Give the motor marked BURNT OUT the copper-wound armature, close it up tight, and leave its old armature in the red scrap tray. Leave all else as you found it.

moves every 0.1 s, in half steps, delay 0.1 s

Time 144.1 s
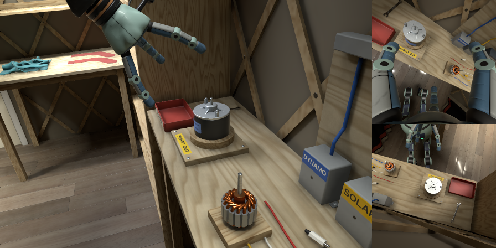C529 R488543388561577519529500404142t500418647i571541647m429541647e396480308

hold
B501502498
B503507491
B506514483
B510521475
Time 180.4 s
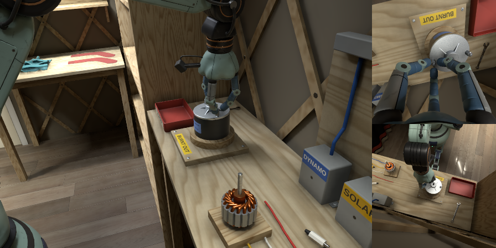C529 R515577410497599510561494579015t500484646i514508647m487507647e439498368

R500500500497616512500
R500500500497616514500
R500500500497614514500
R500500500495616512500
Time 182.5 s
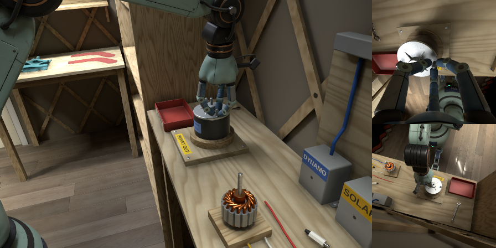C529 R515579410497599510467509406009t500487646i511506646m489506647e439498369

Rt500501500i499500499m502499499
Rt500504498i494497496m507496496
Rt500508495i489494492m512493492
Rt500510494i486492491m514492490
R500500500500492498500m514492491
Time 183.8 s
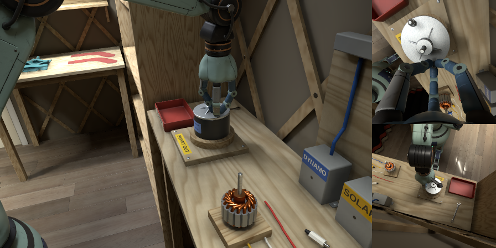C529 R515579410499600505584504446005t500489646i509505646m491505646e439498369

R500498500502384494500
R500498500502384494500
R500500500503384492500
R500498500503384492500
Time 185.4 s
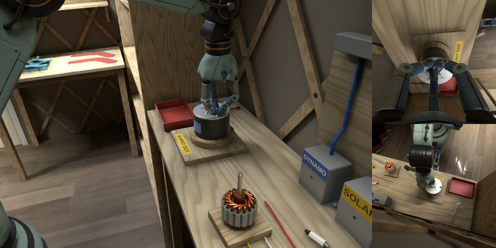C529 R515578410498600505401498511005t500490645i509505646m491505646e439498370

R500496500502432494500
R500500500500476498500
hold
hold
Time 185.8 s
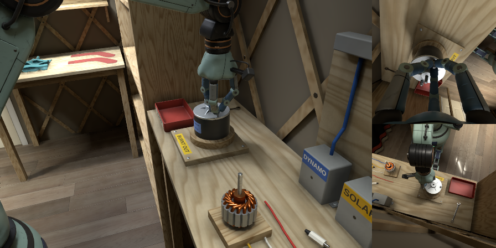C529 R515578410498600505402499481005t500490645i509505646m491505646e439498370

hold
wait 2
R500502500
hold
hold
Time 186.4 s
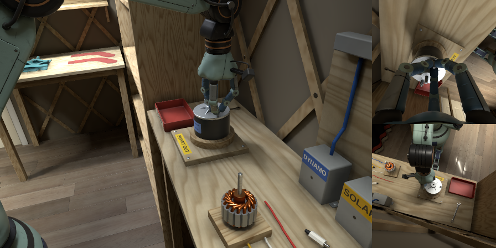C529 R515578410498600505402499481005t500490645i509505646m491505646e439498370

hold
R500488500500502500500
R500478500500506500500
R502478494500518500500
R507482482500536502500t500508496i487493492m513492492
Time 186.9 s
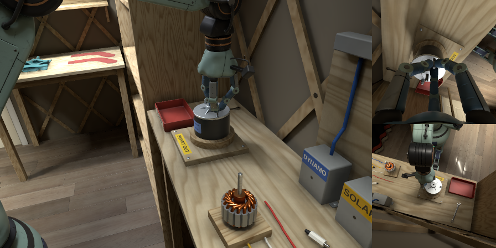C529 R516575410499600505401500485005t500490645i509505646m491506646e438498369

R518490463498560504500
R527500448496578504500
R528518444496588504500
R525534448496596504500
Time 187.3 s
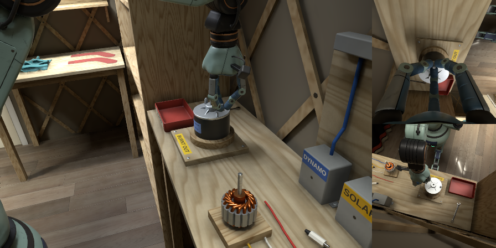C529 R520574401499600504406498533005t500489646i509505646m491505646e440498367

R521550457496596502500
R518562465496596502500
R516572471496598502500
R514572475496592500500
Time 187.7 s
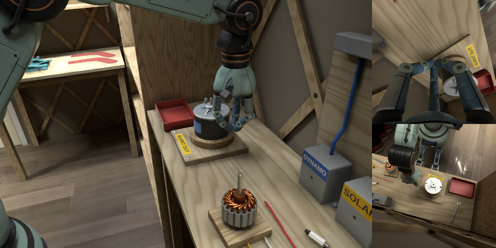C529 R524586392499600502451498587005t500489646i509505646m491505646e445501365

R509564479498580500500
R507554482498564500500
R507540488498546500500
R505532492500528500500
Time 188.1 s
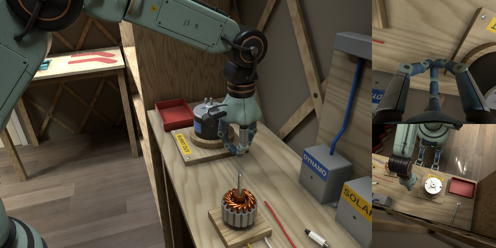C529 R526599387500600500504500600005t500489646i509505646m491505646e448504365

R502526496500516500500
R500524498500508500500
R500524500
R500522500
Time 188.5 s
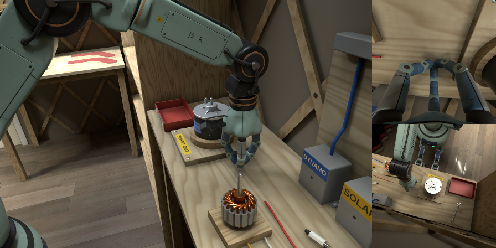C529 R527604386500600500515500599005t500489646i509505646m491505646e450505365

R500514500
Ri487494492m512492492
hold
hold
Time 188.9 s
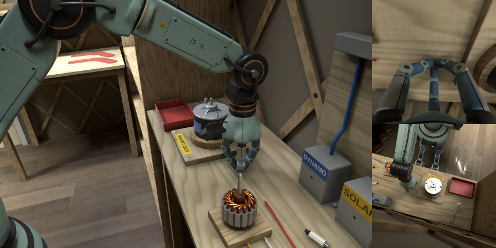C529 R527607386500600500515500599005t500489646i509505646m491505646e451506366

Rt500505498i493497497m506496497
Rt500501500i500500501m500501500
Rt500498500i502501500m498501500
Rt500496500i504502500m497502500
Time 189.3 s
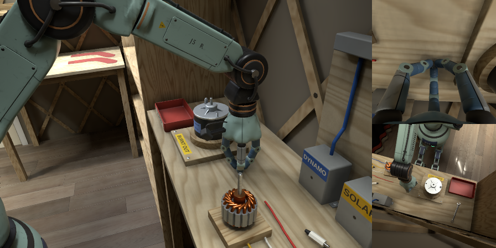C529 R527607386500600500515500599007t500489646i510505647m490506647e451506366

R500502500t500493500i506503499m494503500
Rt500494500i505503500
Rt500497500
hold
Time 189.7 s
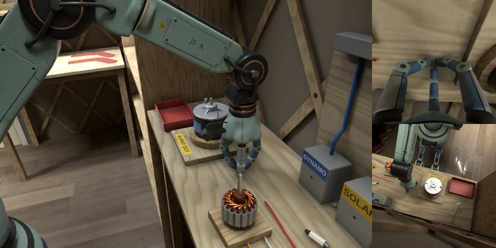C529 R527607386500600500515500599019t500482646i515508646m485509647e451506366

hold
hold
R500482500
R500466500500502500500
R498458500500504500500
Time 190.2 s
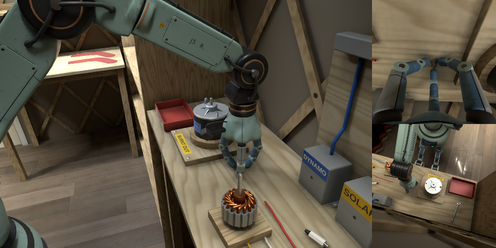C529 R527606386500600500515500599021t500482646i516509646m484509647e450506366

R498458502500508500500
R497456510498526500500
R493456520498548500500
R488452527498570500500
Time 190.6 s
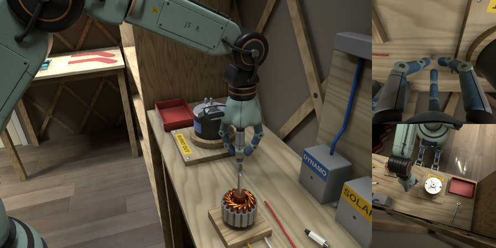C529 R526596387500600500525500597021t500482646i516509646m484509647e447503365

R486444533498586500500
R486442535498594498500
R486442537498598498500
R483444541498600498500
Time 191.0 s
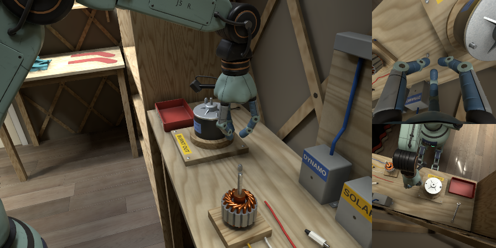C529 R523583395501600497582500558021t500482646i516509646m484509647e442500367

R483450543498600498500
R483458545498600496500
R481464547498598496500
R479470553498600496500
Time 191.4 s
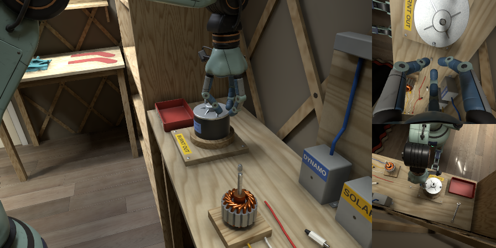C529 R520573405502600495599498487021t500482646i516509646m484509647e440499371

R478478557500600494500
R476488559500598494500
R474496562498598494500
R474500564499598492500
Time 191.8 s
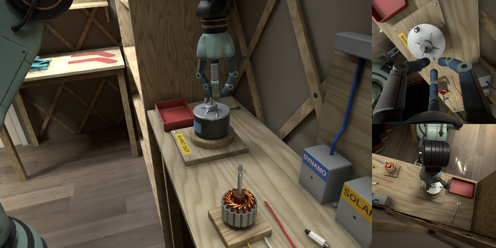C529 R515569417502600493564493424021t500482646i516509646m484509647e439500376

R476504563501598492500
R481508549500586494500
R486514535500572494500
R493520520500556494500
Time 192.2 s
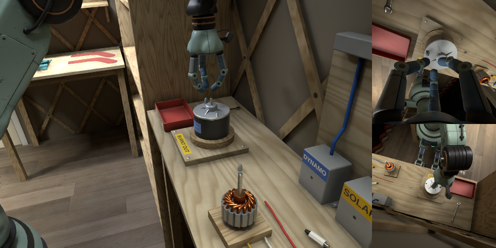C529 R510570429502600491502491400021t500482646i516509646m484509647e439503382

R497526508500542496500
R500530500500524498500
R500532500
R500528500500502500500
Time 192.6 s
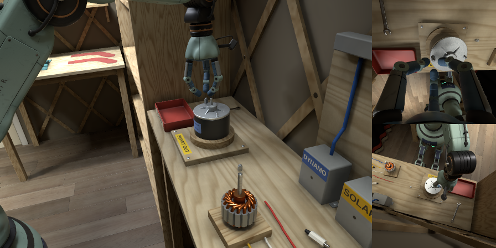C529 R509576431503599490476491403021t500482646i516509646m484509647e440504383

R500524500
R500516498
hold
hold
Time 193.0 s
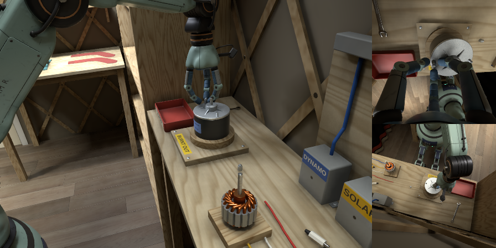C529 R509580431503599490476491403021t500482646i516509646m484509647e440504383

hold
Rt500504501i496498501m505498500
hold
R502500502t500504500i496498500m505497500
Rt500506500i494497500m505497500
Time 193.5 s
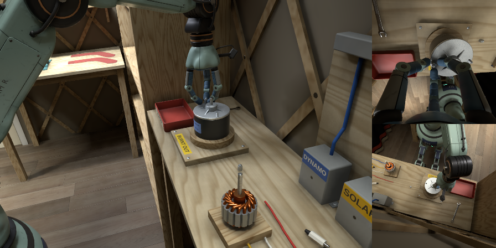C529 R509580431503599490476491403014t500485647i513507647m487508647e440504383

R500500500t500506500i494497500m505497500
Rt500501500i499500500m505497500
Rt500503498i496497497m503498498
Rt500508496i490494494m507496495
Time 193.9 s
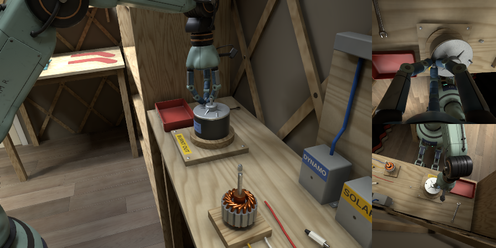C529 R509580431503599490476491403008t500487647i511506648m491505647e440504383

Rt500510495i487492493m509495494
Ri488493493
hold
hold
Ri490492494
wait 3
R500498500500452504500i491490494
R500498500497402508500
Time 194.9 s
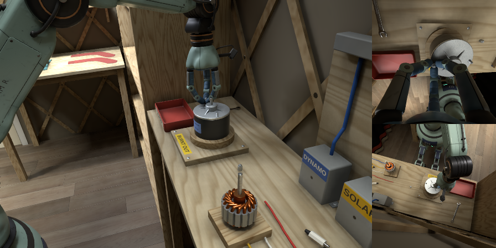C529 R509580431503599490480491402006t500488647i509507647m492505646e440504383

R500500500497384510500t500509496i490489493m509495495
R500500502497384510500t500510495i489489492m511494494
R500498502497386510500t500511494i487488491m513494492
R500498500495386512500m514494492
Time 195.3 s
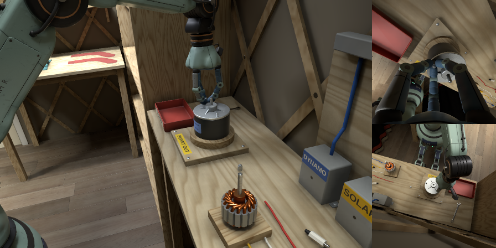C529 R510580431503599490553490415005t500489646i510506647m491504646e440504383

R500498500495384512500
R500498502497386510500
R500498502497384510500
R500498502497382512500
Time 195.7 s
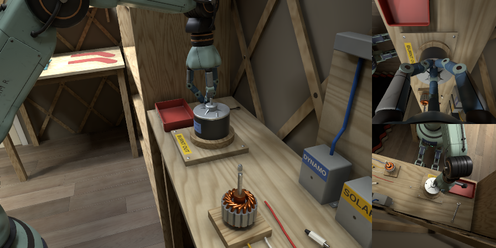C529 R510580431503599490599495485005t500490646i509506647m491504647e440504383

R500498502497384512500
R500498502497384512500
R498498502495384510500m515495491
R498498502495384510500
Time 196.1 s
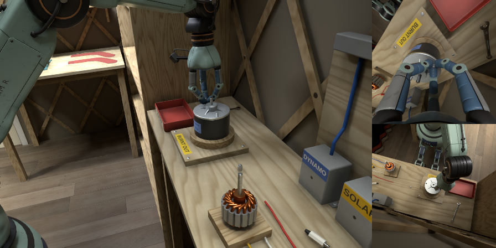C529 R510580431503599490567505574005t500489646i509505647m491504647e440504383

R498498502497384510500
R498498502497384512500
R498498502495386512500
R498498502495384510500
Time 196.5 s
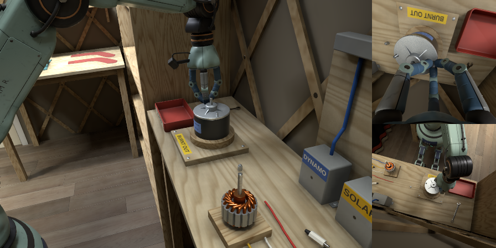C529 R510580431503599490487510599005t500489647i509505647m491504646e441505383

R498498500497384510500
R498498500497384512500i488491492m514496493
R498498500495386510500
R498498500497384510500
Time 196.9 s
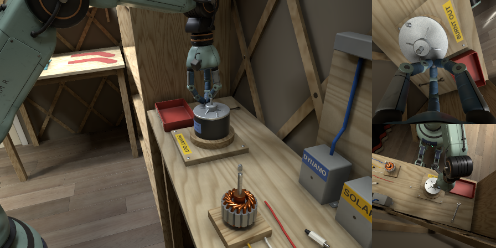C529 R510580431503599490415508553005t500488647i509504647m492504646e440504383

R498498500497384510500
R498498500497394510500
R498498500498434506500
R500498500498474502500
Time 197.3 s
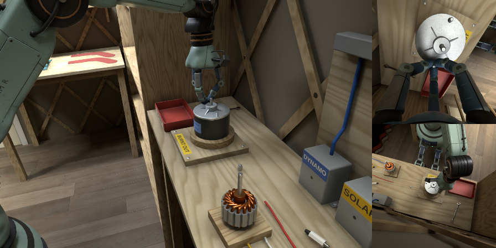C529 R509580431503599490402501483005t500488647i510504647m492504646e440504383

hold
hold
hold
hold
hold
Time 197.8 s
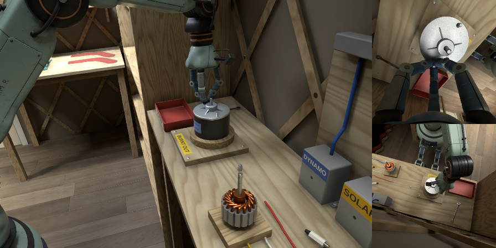C529 R509580431503599490404500472005t500489646i510504647m492504646e440504383

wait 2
R500492500t500506497i493495496m506497497
R500488498500508500500t500499500i499500500m501500500
R500484498502548496500t500498500i502501500m498501500
R500484498503592490500t500496500i503502500m497502500
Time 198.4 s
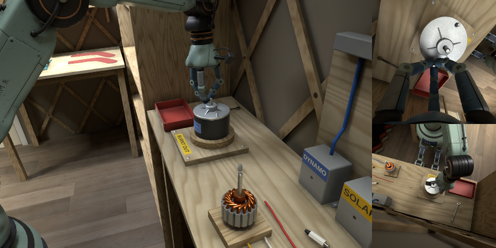C529 R509578431503599490401502487007t500487647i511504647m491506647e440504383

R500492500503612490500m497501499
R500500500503614490500t500498500i503502500m496502500
R500502500503616490500i501502500
R500500500503616488500
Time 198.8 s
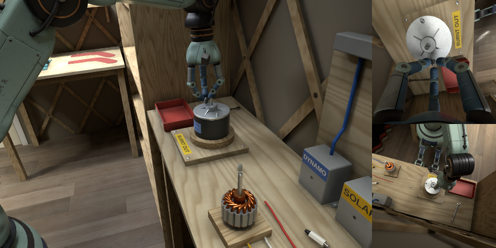C529 R509577431503599490425509566014t500484647i514506647m488507646e440504383

R500500500503616488500
R500500500505616490500i500501499
R500500500505614490500
R500500500503616490500
